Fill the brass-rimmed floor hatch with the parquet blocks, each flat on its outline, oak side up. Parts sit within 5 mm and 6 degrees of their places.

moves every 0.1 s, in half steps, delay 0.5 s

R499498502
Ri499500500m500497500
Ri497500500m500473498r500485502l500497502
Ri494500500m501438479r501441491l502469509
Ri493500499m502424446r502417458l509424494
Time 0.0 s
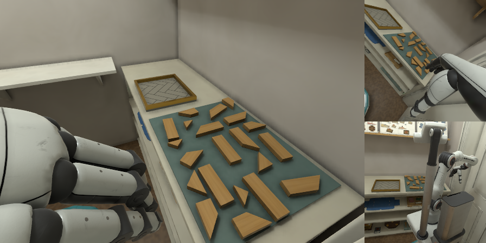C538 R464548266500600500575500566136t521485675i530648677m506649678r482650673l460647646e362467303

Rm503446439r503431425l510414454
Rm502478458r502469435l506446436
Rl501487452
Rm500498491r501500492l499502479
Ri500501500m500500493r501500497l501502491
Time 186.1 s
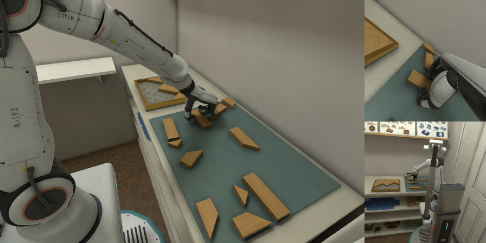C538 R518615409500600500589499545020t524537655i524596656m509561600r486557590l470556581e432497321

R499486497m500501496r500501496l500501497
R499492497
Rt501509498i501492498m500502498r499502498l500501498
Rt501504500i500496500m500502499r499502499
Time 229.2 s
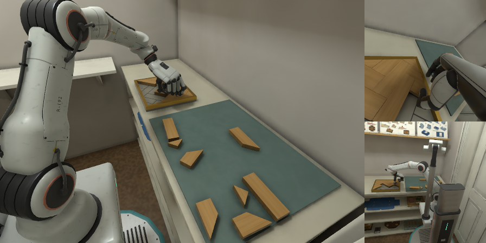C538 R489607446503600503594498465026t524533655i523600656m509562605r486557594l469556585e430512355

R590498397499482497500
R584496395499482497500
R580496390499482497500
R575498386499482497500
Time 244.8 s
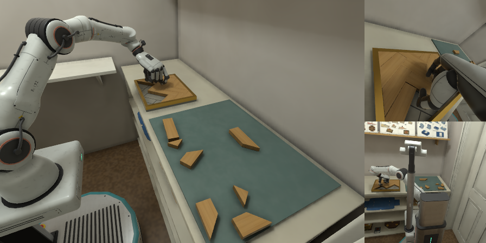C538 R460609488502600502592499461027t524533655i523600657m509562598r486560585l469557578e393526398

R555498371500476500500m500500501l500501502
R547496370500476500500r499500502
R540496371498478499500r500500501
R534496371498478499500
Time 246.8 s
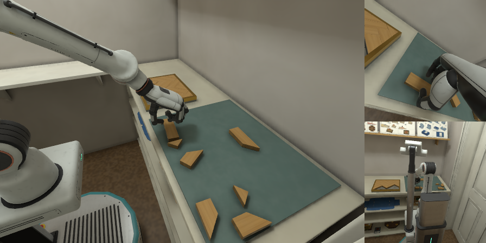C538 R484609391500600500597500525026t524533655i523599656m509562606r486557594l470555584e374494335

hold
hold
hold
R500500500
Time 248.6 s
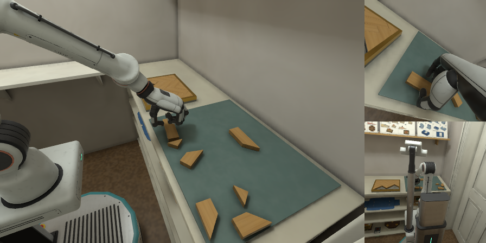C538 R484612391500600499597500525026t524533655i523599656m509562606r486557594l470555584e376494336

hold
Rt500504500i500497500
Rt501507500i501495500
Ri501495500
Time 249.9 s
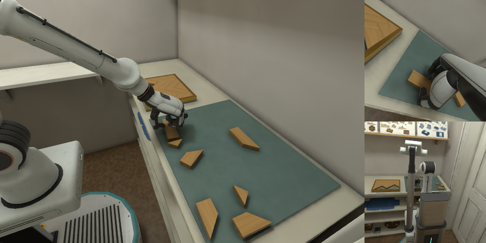C538 R484615391500600500597500525021t524536655i524595656m509561601r486557590l470556581e377494337

R500472500m500500496r500501496l500501497
R498472499m500500496r499501496l500501497
R498476499
R500484500m500501497r499501497l500501498
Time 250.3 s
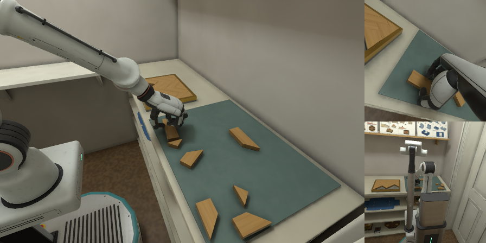C538 R484614391500600500597500525020t524537655i524595657m509561596r486557586l470557578e376494336

R501490498
Rm500502498r500502498
hold
hold
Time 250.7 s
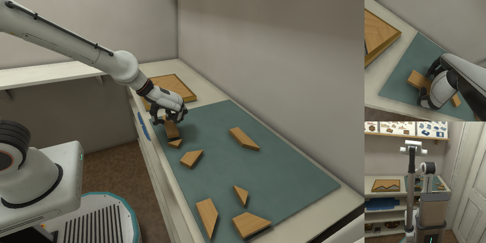C538 R484608391500600500597500525020t524537655i524595657m509562591r486558582l470558574e373494335

R497490516500494500500
R497482538500486500500
R493478567500476500500
R487480590500468500500
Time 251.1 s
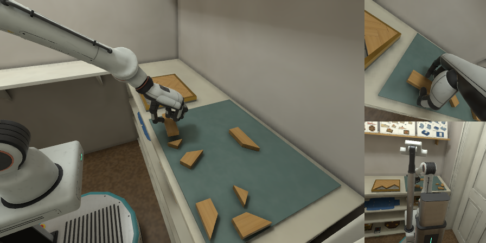C538 R484607391500600500597500525021t524537655i524595657m509564589r486560580l469559573e373494334

R480486607500462500500
R472492621503456499500
R463498626504454500500
R455498624504454500500
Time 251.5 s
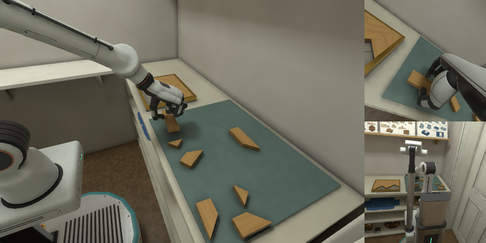C538 R483604400500600500594500535022t524537655i524595657m509564589r486560580l469559573e374494335

R446498625504454500500
R441498623504454502500
R439498611504458502500
R441498601506462501500
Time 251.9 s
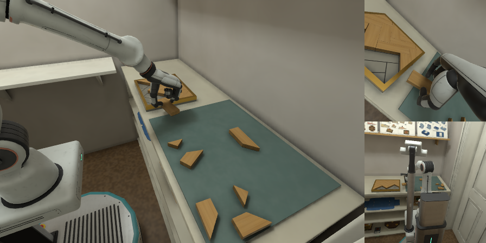C538 R478603425501600499579500562022t524537655i524595657m509564589r486560580l469559573e381495342

R451504573506472501500
R468510545506482502500
R482514521
R493514506504498502500
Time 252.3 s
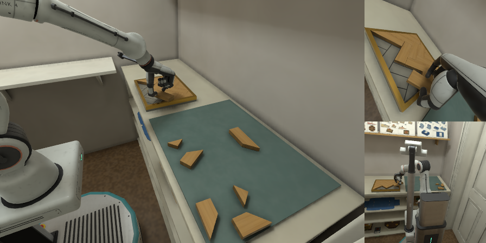C538 R466603451501600498554501584022t524537655i524595657m509564589r486560580l469559573e387497351

R499510497
R499508497
hold
hold
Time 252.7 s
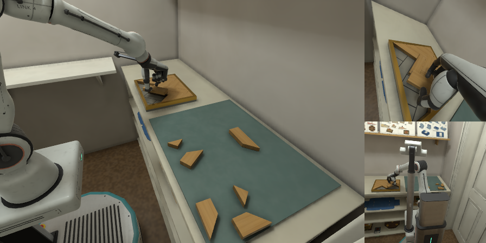C538 R459606463501600500540500592022t524537655i524595657m509564589r486560580l469559573e390499356

hold
hold
hold
R500496496
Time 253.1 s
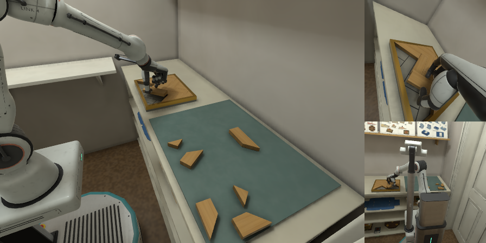C538 R459607463501600501540499592022t524537655i524595657m509564589r486560580l469559573e390499357

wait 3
R499498497
R499500497499498502500
R499504497
R499506497
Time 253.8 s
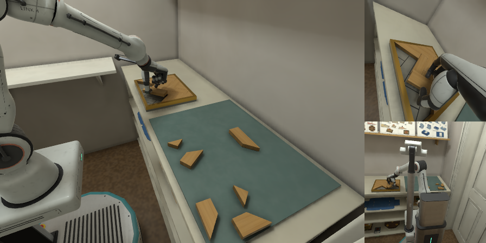C538 R459607463501600501540499592022t524537655i524595657m509564589r486560580l469559573e390499357

R499510497
R499512497
R499514497
R501514498
R501510498
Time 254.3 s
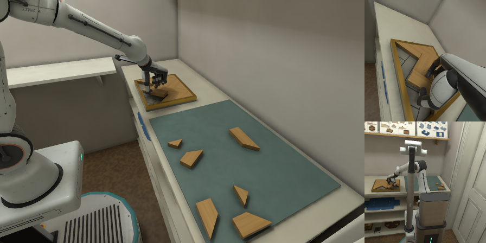C538 R459608463500600500540500592022t524537655i524595657m509564589r486560580l469559573e391499357

R501506498
R500500500
hold
hold
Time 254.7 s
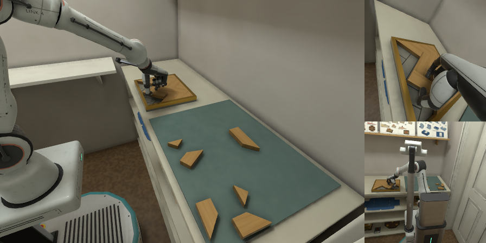C538 R459612463500600500539500592022t524537655i524595657m509564589r486560580l469559573e392500359

R500498500
hold
hold
Rt501511496i502490495r500501500
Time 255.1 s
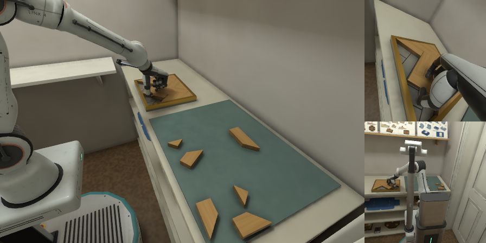C538 R459613463500600501540500592022t524536655i524595657m509564589r486560580l469559573e392500359

Rt500504499i500496499
Rt500499500i500501500r500499500
Rt500499500i500502500r500499500
R501498498t500498500i500503500
Rt500497500i500503500
Ri499504500
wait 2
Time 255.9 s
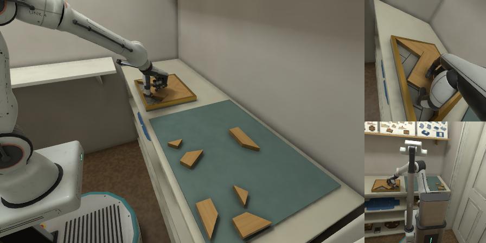C538 R459613463500600501540500592022t524536655i524595657m509564589r486560580l469559573e392500359

hold
Ri500501500
R499492497
R499486497
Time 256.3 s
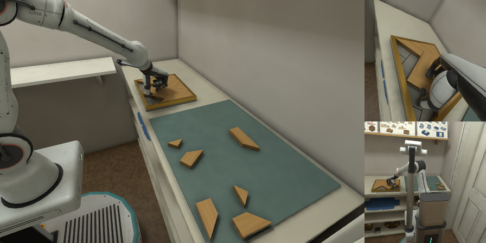C538 R459613463500600501540500592028t524533655i523600657m509564589r486559580l469559573e392500359

R499478497t499500500m500499505r500499503l501498503
R502476496i500499500m500498510r500498509l500499505
R517476492500502500500m500498512l501496506
R534480486500506500500m500499510r500499504l501498507
R559488475500512500500m500500506r500500503l501499506
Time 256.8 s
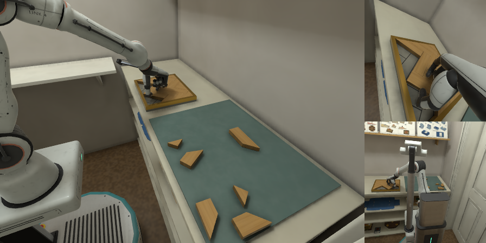C538 R459612463500600501540499592028t524533655i523601657m509564589r486559580l469559573e392500359

R580496467500516500500m500500503r500500503
R598500453500520500500m500500502l500500502
R608498446498522499500r499500503l500500501
R612496437498524499500l500500501
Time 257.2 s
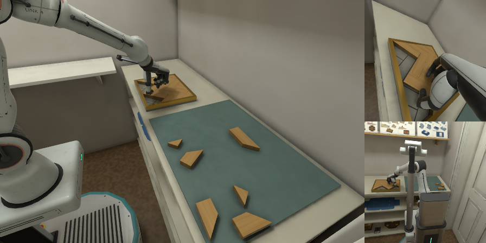C538 R463607462500600501541499591027t523533655i523600657m509561602r486557588l470555580e392500358

R612498433501524498500r500500502
R608498426501524498500
R603498422499524497500
R601498417499522497500
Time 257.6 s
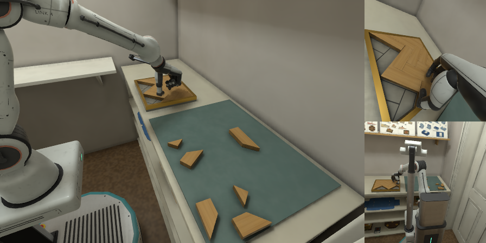C538 R483607453499600500554500584027t523533655i523600657m509561605r486557592l470555584e399502358

R599498412499522497500
R597496405499524497500
R594496403497524497500
R592498398499522497500
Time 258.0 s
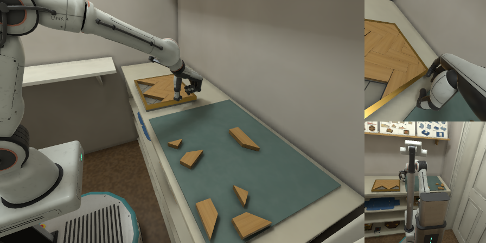C538 R507607438499600500568501573027t523533655i523600657m509561605r486557593l470556585e407505357

R588500392499522497500
R584498386499524497500
R577496387499524497500
R569498390497522497500
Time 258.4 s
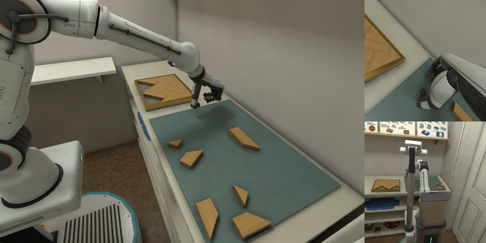C538 R528607418499600500580501561027t523533655i523600657m509561605r486557593l470556585e416508354

R556498404497518497500
R541502424499514497500
R524506449499508497500
R510508476
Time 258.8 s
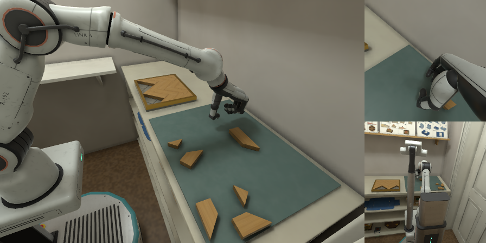C538 R547607394499600501589501546027t523533655i523600657m509561605r486557593l470556585e424513348

R501508492
R497506501
R497504501
hold
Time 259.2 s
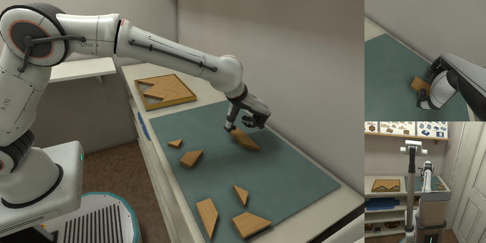C538 R556608377499600501593500537027t523533655i523600657m509561605r486557593l470556585e429516343

hold
hold
hold
R498498499500502500500
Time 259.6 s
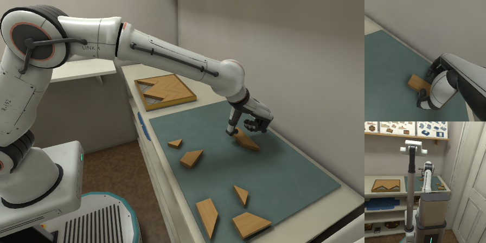C538 R557610376500600500593500536027t523533655i523600657m509561605r486557593l470556585e429516343

R498502499
R498508499
R498514499
R496518498
R496518498
R498514499
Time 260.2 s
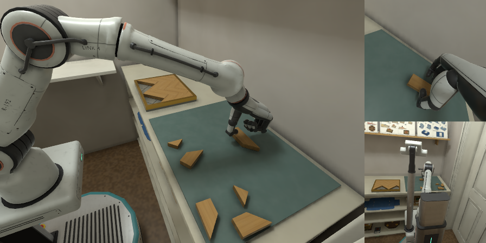C538 R557610376500600500593500536027t523533655i523600657m509561605r486557593l470556585e429516343

R498508499
R498504499
hold
hold
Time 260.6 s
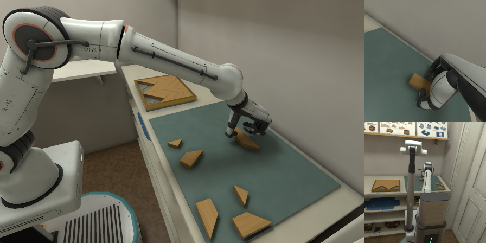C538 R556613376500600500593500536027t523533655i523600657m509561605r486557593l470556585e430517344

Rt500505500i500497500
Rt501507499i501495500
Ri501495500
Rt500499500i500498500
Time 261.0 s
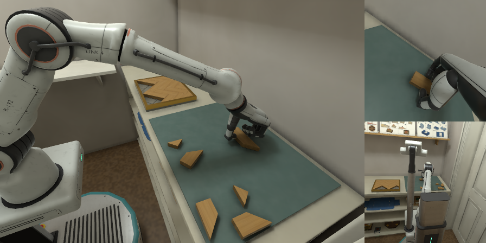C538 R556616376500600500593500536027t523533655i523600657m509561605r486557593l470556585e430517344

Rt500502499i500496498m500500499r500500499l501500499
Rm500500497r500500497l501500497
Rt500504499m500500496r500501496
R498494499t500505499i500496499m500500496l500501497
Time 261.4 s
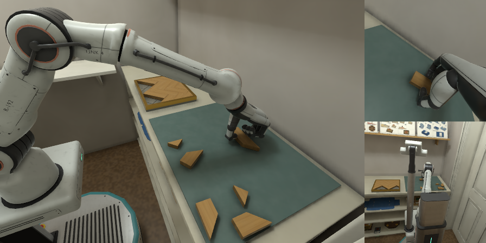C538 R556615376500600500593500536021t524537655i524597657m509561605r486557593l470556585e430517344

R498486499i501495499m500501497r499501497l500501498
R498474499t501506498m500501497l500501498
R498468499t501507498i501494498m500500497r500501497l500500498
R498470499
R498476499t501508497i501492497m500500498r500501498l501500498
